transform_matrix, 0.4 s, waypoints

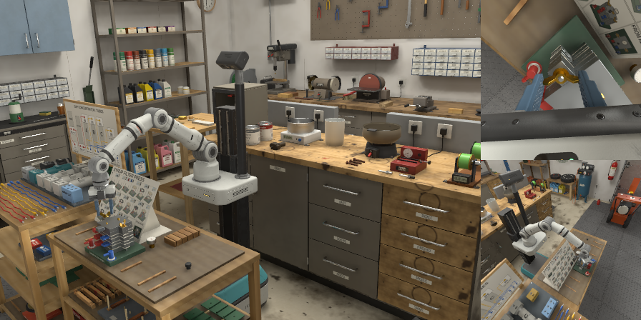R 702 30 180, 1 0 -100, -79 62 -1, 47. Base. Camera 1620 1738 954, -70 -65 -29, -67 74 -5
matrix: -0.617 -0.787 0.006 0.702 -0.787 0.617 -0.002 0.030 -0.002 -0.006 -1.000 0.180; gripper: 0.047
base: 0.000 0.000 0.000

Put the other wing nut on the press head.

matrix: -0.620 -0.784 0.007 0.702 -0.784 0.620 -0.002 0.029 -0.003 -0.007 -1.000 0.179; gripper: 0.060
